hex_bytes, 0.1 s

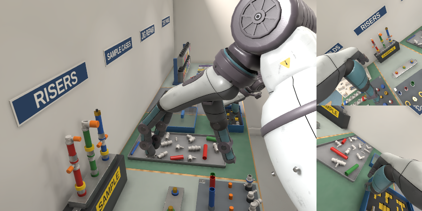R 310 630 1148, -10 99 1, -98 -10 16, 9, tips 21 37 153, 23 80 155, 9 54 93. L 42 269 389, 0 100 0, 94 0 -33, 119, tips 22 14 152, 30 -130 154, 6 -130 154. Base. Camera 714, -2 41 91, 100 6 0

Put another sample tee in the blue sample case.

90288F8407E780E7CDEBF800800800800800800800800800800800800800800800000800800800800800800800800800800800800
